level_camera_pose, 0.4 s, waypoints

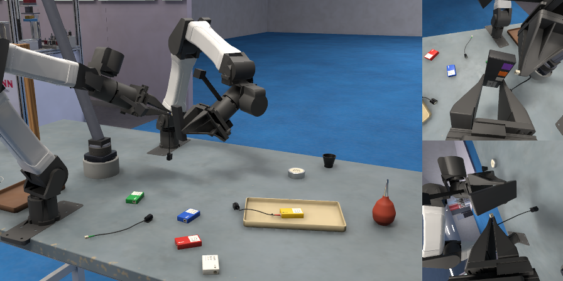R -111 280 1180, 77 44 46, -34 90 -28, 3. L -73 313 1152, -69 58 -43, -51 2 86, 33. Camera 479, 0 29 96, 100 0 0
R472570545577544546466590472003 L482578538431558457449502586033

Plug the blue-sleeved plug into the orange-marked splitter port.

R472570545577544546466590472000 L481578538431558457449502586024
